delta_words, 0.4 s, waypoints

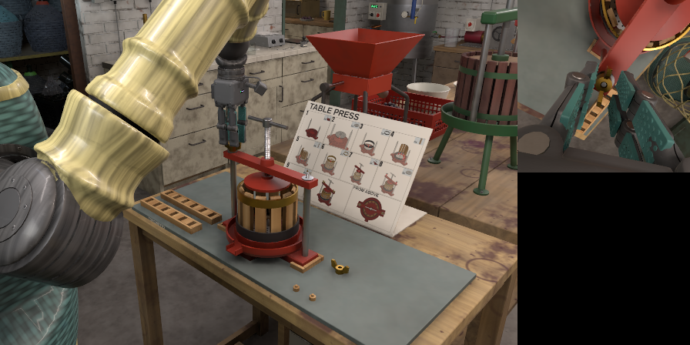R -66 385 1140, -1 100 1, -45 0 -89, 24. Base. Camera 652, 0 39 92, 100 0 0

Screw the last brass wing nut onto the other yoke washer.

R right 13 up 13 away 5 ccw 13 B500500500
